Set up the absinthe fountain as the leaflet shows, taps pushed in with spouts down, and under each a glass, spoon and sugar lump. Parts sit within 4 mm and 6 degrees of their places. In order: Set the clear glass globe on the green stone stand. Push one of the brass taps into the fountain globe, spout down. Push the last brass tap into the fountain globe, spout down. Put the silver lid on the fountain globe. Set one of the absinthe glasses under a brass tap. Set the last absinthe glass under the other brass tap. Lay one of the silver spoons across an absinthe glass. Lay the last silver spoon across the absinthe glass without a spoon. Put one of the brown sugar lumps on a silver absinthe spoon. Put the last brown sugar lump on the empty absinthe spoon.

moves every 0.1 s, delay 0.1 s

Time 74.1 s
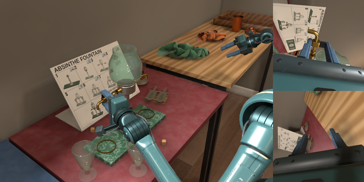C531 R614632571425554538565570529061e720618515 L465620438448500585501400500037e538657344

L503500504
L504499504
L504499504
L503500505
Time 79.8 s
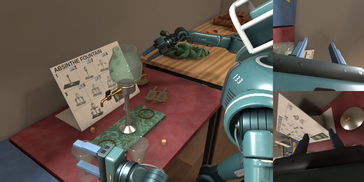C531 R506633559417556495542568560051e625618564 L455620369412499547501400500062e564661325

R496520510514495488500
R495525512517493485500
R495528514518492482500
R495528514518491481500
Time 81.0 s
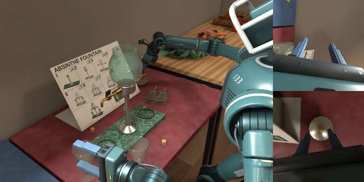C531 R502658572460590517539500592049e597621560 L455620369412499547501400500062e564661325

R499505502
R498510504
R496518506
R494522507
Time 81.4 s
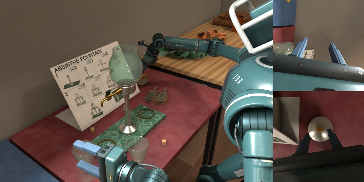C531 R501661573460590517539500592049e597621560 L455620369412499547501400500062e564661325

R493522505
R493518504
R495512503
R497506501
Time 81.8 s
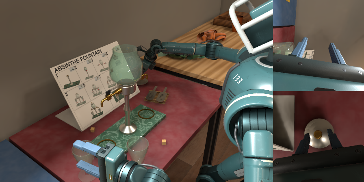C531 R498669575460590517539500592049e595625559 L455620369412499547501400500062e564661325

R499503500
R500501500
hold
R500499500500500499460
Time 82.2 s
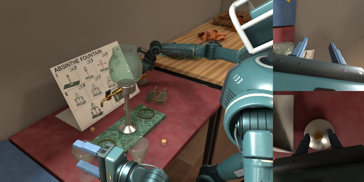C531 R497671575460590517539500592049e594625558 L455620369412499547501400500062e564661325

R500500500500500499460
R500500500500500500460
R500500500500500500460
hold
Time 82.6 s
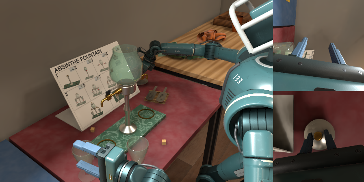C531 R497671575460590517539499592027e594625558 L455620369412499547501400500062e564661325

R500500500
hold
hold
R500496500
R500492500
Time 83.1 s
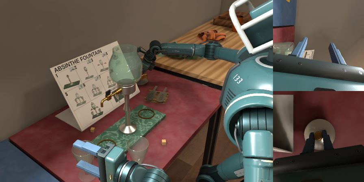C531 R497671575461590517539499592022e594625558 L455620369412499547501400500062e564661325

R501483498500498501500
R502475494500494501500
R503465486500487500500
R505457477500481500500
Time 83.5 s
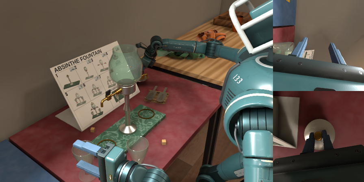C531 R498662574459590515532500595022e595623559 L455620369412499547501400500062e564661325

R506452468500475500500
R507451462500472500500
R506451458500473500500
R505453455500475500500
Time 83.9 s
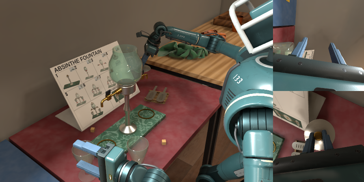C531 R501641559456590499495499600022e596617560 L455620369412499547501400500062e564661325

R502454453500477500500
R500455452499479500500
R498457452499483500500
R496458452500485500500
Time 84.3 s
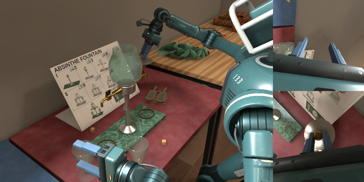C531 R502621538459590484463499593022e590610559 L455620369412499547501400500062e564661325

R494458452500488500500
R493458451500490500500
R492458452500492500500
R491458453499493500500
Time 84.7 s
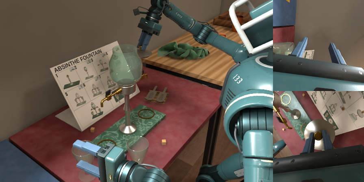C531 R499603517463590477447499585022e577600551 L455620369412499547501400500062e564661325

R491459454499495500500
R490458454500496500500e481461467
R489458454e484457463
R488459456500498501500e485462459
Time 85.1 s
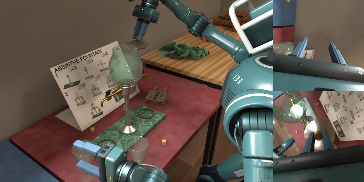C531 R495584497465590474441500580022e566586538 L455620369412499547501400500062e564661325

R488466460
R490474465
R493486475
R496495486
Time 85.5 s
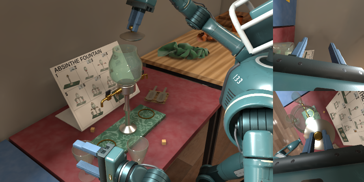C531 R490571480465590474439500580022e561572520 L455620369412499547501400500062e564661325

R498499495500500500500
hold
hold
R500500500
R499500499
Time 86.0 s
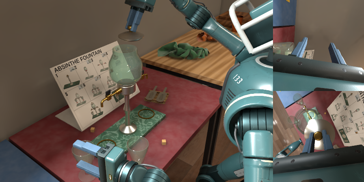C531 R489570478465590474439500580022e560570516 L455620369412499547501400500062e564661325

R498500495
R497500489
R494501481
R492502474
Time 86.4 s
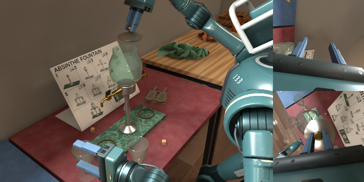C531 R488570475465590474439500580022e559570514 L455620369412499547501400500062e564661325

R491504471
R492506473
R494508481
R496509489
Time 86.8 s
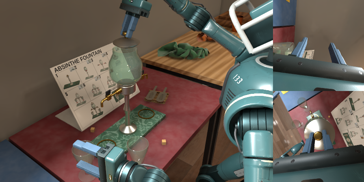C531 R485572464465590474439500580022e556569506 L455620369412499547501400500062e564661325

R498508496
R500506499
R501503500
R500502500500500500528
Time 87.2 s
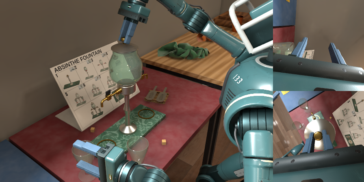C531 R483576461465590474440500580022e555571505 L455620369412499547501400500062e564661325

hold
hold
hold
hold
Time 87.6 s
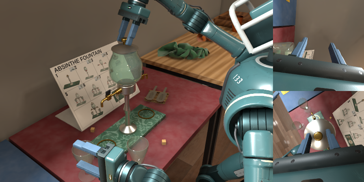C531 R483576461465590474440499580046e555571506 L455620369412499547501400500062e564661325

hold
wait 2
R502495501 L501504507496500500540
R504490503 L502508516490500501500
R506482505 L502512527483500502500
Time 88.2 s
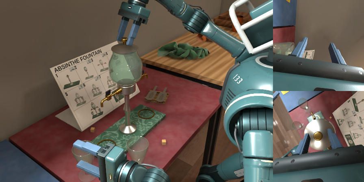C531 R484576461465590474440500580050e555571506 L455620370412500547501400502064e564661325

R508478506 L500516536477500502500
R507480505 L496516539473501501500
R505485504 L493514537471503501500e468477492
R502492502 L491511532470504500500
